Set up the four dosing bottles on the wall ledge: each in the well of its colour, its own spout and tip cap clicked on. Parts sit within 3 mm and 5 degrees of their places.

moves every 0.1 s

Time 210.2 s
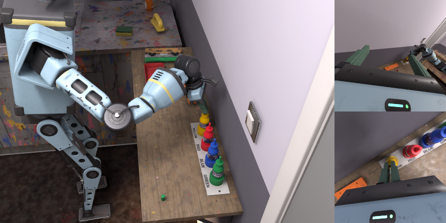C542 R537716489537593492477501403006e460689448 L485647634583511445446486417110e377665702

R499506499500500502500
R499500499
R499496499499500501500
R500495500
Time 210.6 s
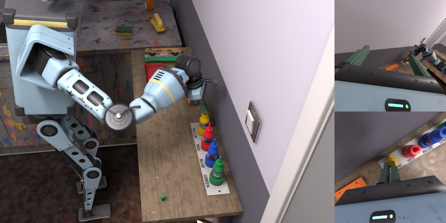C542 R537716489536593492477500403006e461688448 L485646634583511445446486417110e377665702

hold
hold
hold
R500503500
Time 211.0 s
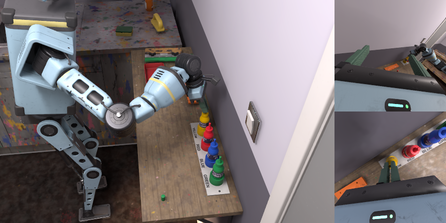C542 R537715489536593491476500403006e461688448 L485646634583511445446487417110e377665702

R500506500
R500505500
R500503500500500500515
hold
